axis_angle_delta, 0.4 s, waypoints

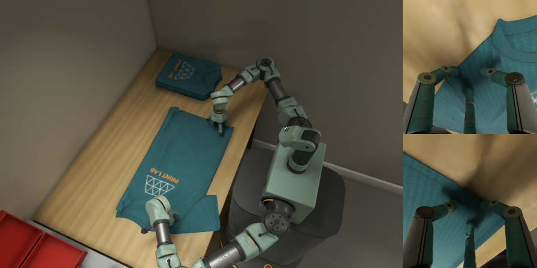R 418 -278 20, 0 1 -100, -100 1 0, 48, tips 0 -32 147, 27 16 146, -28 16 147. L 457 301 20, 0 0 -100, 100 -1 0, 48, tips 0 32 147, 28 -16 146, -28 -16 146. Base. Camera 156 553 1297, 22 -50 -84, -93 -37 -3

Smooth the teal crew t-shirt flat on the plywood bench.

right position: 0.0 0.0 -0.5; rotation: -0.30 -0.95 0.09 0.8; gripper: 4.8; thumb: 0.0 0.0 0.0; index: 0.1 0.1 0.0; middle: -0.1 0.1 0.1
left position: 0.0 0.1 -0.6; rotation: 0.78 -0.62 -0.02 0.5; gripper: 4.8; thumb: 0.0 0.0 0.0; index: 0.0 0.0 0.0; middle: 0.0 0.0 0.0
base: 0.1 0.0 0.0
